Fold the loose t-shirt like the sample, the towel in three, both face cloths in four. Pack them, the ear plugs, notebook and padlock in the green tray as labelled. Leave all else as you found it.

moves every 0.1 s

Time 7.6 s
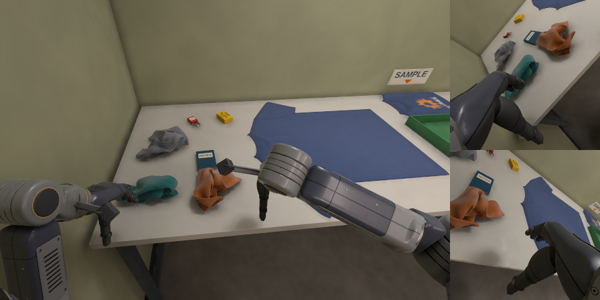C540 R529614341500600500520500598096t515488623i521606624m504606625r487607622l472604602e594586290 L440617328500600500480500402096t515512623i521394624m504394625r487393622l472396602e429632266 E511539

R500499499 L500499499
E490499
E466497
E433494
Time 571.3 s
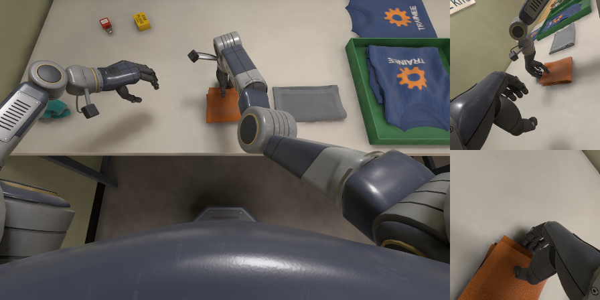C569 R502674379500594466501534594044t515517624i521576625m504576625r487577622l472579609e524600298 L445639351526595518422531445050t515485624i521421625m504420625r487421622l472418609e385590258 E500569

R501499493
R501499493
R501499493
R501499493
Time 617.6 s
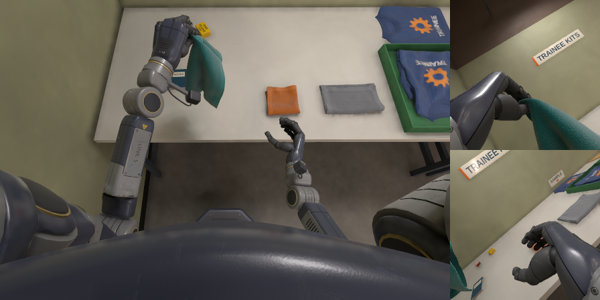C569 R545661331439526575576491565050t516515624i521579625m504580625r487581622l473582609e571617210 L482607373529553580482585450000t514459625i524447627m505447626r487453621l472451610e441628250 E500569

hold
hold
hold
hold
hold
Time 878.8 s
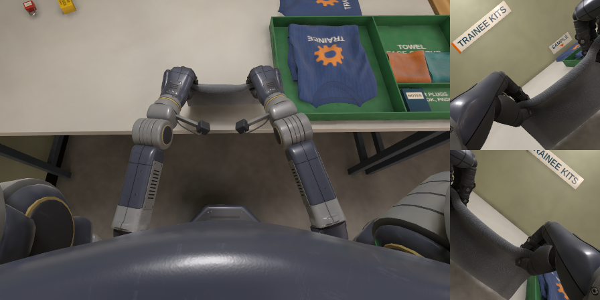C569 R523634355485580558480440578003t516533626i523551626m504551626r487548622l473549610e562627234 L480634355515579559481561423003t516468625i521450626m504450626r488453622l473451610e451627230 E500569

hold
R500496500 L500496500499500500500
R500492501 L500492501
R500487503 L500487503
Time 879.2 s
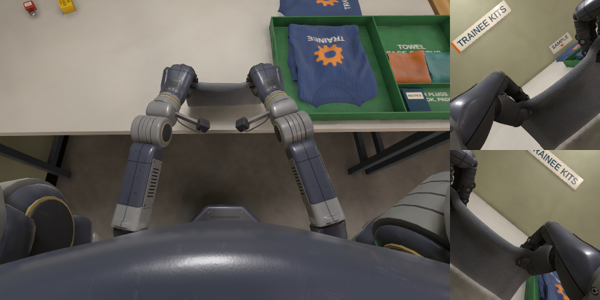C569 R523632355485580558480440578003t516533626i523551626m504551626r487548622l473549610e562627235 L481632355515580558481560422003t516468625i521450626m504450626r488453622l473451610e451627232 E500569

R500484504 L500484505499500501500
R499483504499500500500 L500482505
R500482505 L500482505
R500482505 L500482504
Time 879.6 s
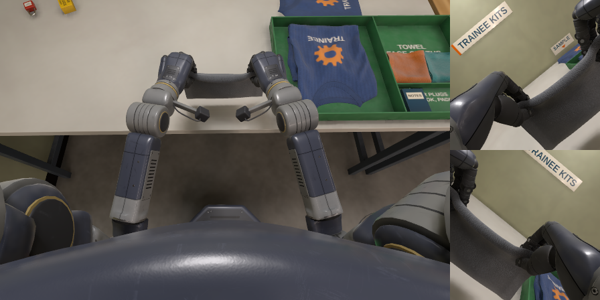C569 R523625358485581557480441578003t516533626i523551626m504551626r487548622l473549610e559628239 L480624358514581557481559422003t516468625i521450626m504450626r488453622l473451610e450628238 E500569

R500483504 L500483504499500501500
R500486503499500499500 L500486503
R500490502 L500490502
R500494500500500500500 L500494501
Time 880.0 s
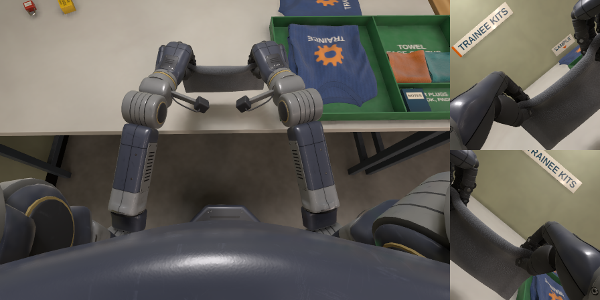C569 R523619359486581556480442579003t516533626i523551626m504551626r487548622l473549610e556629244 L481619359514581557480558421003t516468625i521450626m504450626r488453622l473451610e449629243 E500569

R500498499
hold
hold
L500500499
hold
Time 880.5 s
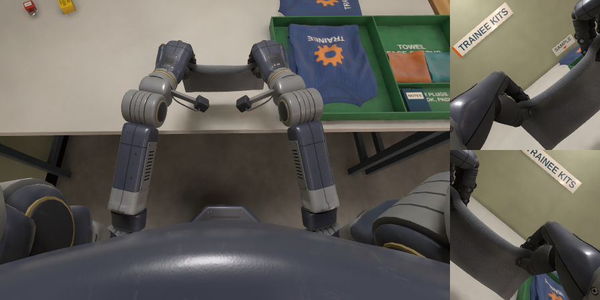C569 R523619360486581557480442579003t516533626i523551626m504551626r487548622l473549610e556629244 L481619359514581557480558421003t516468625i521450626m504450626r488453622l473451610e449629244 E500569

hold
R499499499
hold
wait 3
B500498500
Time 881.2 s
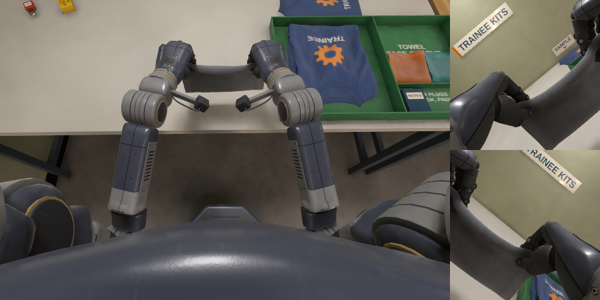C569 R523619360486581557480442579003t516533626i523551626m504551626r487548622l473549610e556629244 L481619359514581557480558421003t516468625i521450626m504450626r488453622l473451610e449629244 E500569

B501493500
B502487500
B503481500
B504475501
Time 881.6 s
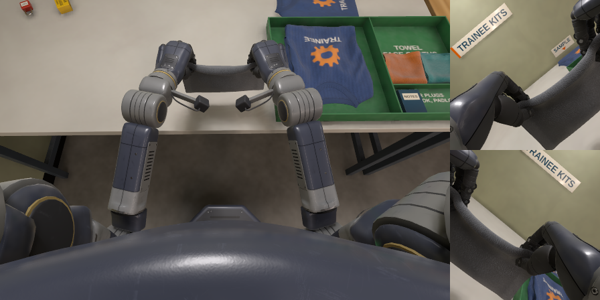C569 R523619360486581557480442579003t516533626i523551626m504551626r487548622l473549610e557629244 L481619360514581557480558421003t516468625i521450626m504450626r488453622l473451610e450629244 E500569

B505470501
R502500499 B506465501
B506460500
B507455500
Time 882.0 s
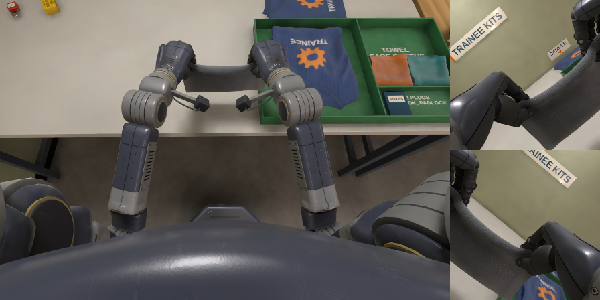C569 R523619360486581557480442579003t516533626i523551626m504551626r487548622l473549610e556629244 L481619360514581557480558421003t516468625i521450626m504450626r488453622l473451610e450629244 E500569

B508451501
B508447501
B509443501
B510439501
